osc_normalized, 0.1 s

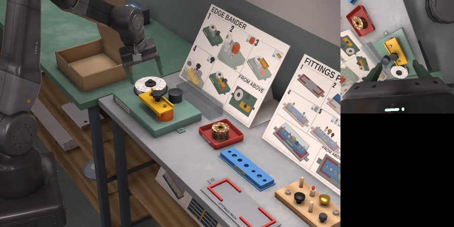R 496 264 195, 24 15 -96, -97 10 -23, 86. Base. Camera 149 -1275 1095, 22 80 -55, 96 -28 -2

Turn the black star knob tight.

[-0.048, -0.032, 0.045, 0.045, -0.071, -0.006, -1.00, 0.000, 0.000, 0.000]
